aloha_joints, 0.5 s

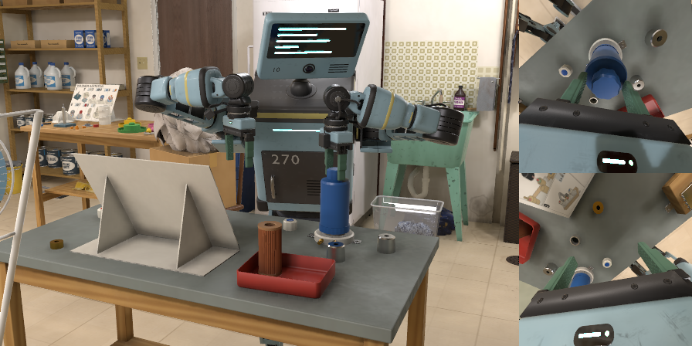R joints 143 38 -92 113 -67 95 -53, 421 -143 225, 1 0 -100, -78 -63 0, 110. L joints 124 35 -75 115 103 -104 -159, 422 128 193, 0 0 -100, 87 49 0, 64. Torso joints 397. Base. Camera 2003 199 554, -96 -17 -22, -17 98 -1
[2.165, 0.605, -1.314, 2.001, 1.793, -1.822, -2.769, 0.58, 2.494, 0.660, -1.607, 1.979, -1.163, 1.651, -0.920, 1.00, 0.397, 0.000, 0.000, 0.000]

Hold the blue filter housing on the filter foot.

[2.248, 0.626, -1.407, 2.008, 1.831, -1.746, -2.140, 0.60, 2.494, 0.659, -1.606, 1.978, -1.162, 1.651, -0.920, 1.00, 0.397, 0.000, 0.000, 0.000]
